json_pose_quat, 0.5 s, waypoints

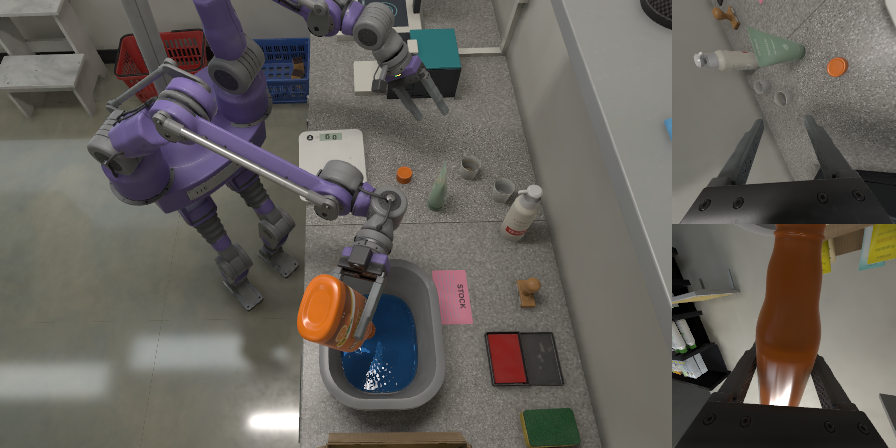R 664 -163 258, 40 -92 0, 89 38 25, 60. L 444 354 183, 58 21 -79, -74 -27 -62, 60. Camera 852 -329 1047, -36 33 -87, 71 70 -3
{"right": {"position": [0.664, -0.163, 0.258], "rotation": [0.636, 0.459, 0.537, -0.313], "gripper": 0.060}, "left": {"position": [0.444, 0.354, 0.183], "rotation": [0.266, -0.775, 0.541, -0.188], "gripper": 0.060}}

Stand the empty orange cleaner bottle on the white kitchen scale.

{"right": {"position": [0.644, -0.219, 0.205], "rotation": [0.533, 0.645, 0.536, -0.106], "gripper": 0.054}}
